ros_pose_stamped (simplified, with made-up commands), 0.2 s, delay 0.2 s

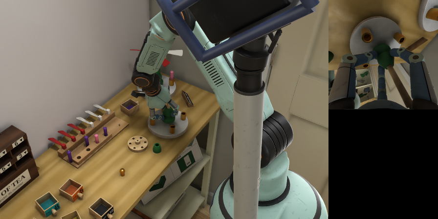R 394 -199 852, -11 -39 -91, -23 -88 41, 38, tips 0 -25 145, 27 11 146, -26 9 145. Base. Camera -197 725 1815, 41 -63 -65, -83 -55 1
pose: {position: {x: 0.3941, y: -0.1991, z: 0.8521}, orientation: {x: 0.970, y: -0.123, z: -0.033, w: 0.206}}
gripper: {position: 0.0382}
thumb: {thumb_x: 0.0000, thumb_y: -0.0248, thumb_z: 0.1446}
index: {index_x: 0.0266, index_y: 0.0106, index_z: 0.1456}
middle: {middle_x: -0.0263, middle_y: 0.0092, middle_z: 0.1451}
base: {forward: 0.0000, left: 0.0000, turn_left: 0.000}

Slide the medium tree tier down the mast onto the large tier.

pose: {position: {x: 0.3941, y: -0.1991, z: 0.8531}, orientation: {x: 0.970, y: -0.123, z: -0.032, w: 0.206}}
gripper: {position: 0.0354}
thumb: {thumb_x: 0.0000, thumb_y: -0.0288, thumb_z: 0.1456}
index: {index_x: 0.0236, index_y: 0.0126, index_z: 0.1446}
middle: {middle_x: -0.0233, middle_y: 0.0113, middle_z: 0.1451}
base: {forward: -0.0001, left: -0.0001, turn_left: 0.000}
